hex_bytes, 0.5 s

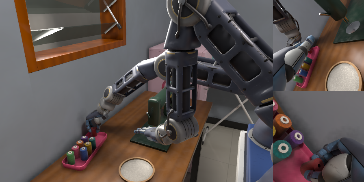R -209 546 872, 0 100 0, -97 0 24, 20, tips 12 22 104, 17 55 105, 3 55 105, -10 50 103. L 60 469 629, -11 98 18, 51 21 -83, 25, tips 47 -87 62, 22 -120 81, 3 -129 86, -15 -122 82. Camera 608, 0 36 93, 100 0 0

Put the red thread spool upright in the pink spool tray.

8067FB947807803807EF1800800800800800800800800800800800800800800800800800800B1B800800800800800800800800800800800800
